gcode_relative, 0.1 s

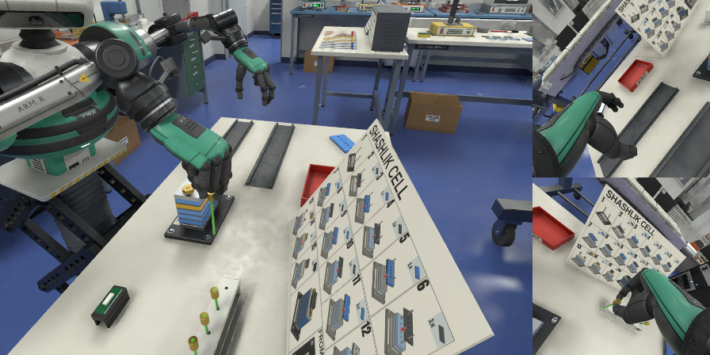R 543 -159 197, 0 0 -100, 99 14 0, 1, tips 15 36 124, 16 58 126, 7 44 65, -10 42 57, -22 41 52. L 414 322 183, 1 -1 -100, -98 20 -1, 77, tips 15 -1 124, 24 -93 126, 6 -93 125, -10 -40 66, -21 -39 60. Base. Camera 777 -516 496, -30 78 -54, 93 36 0

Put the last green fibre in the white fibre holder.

T1 G91 G1 X9.9 Y-12.6 Z-2.9 A0.0 B0.0 C0.0 S0.1
T2 G91 G1 X0.0 Y0.0 Z0.0 A0.0 B0.0 C0.0 S77.1
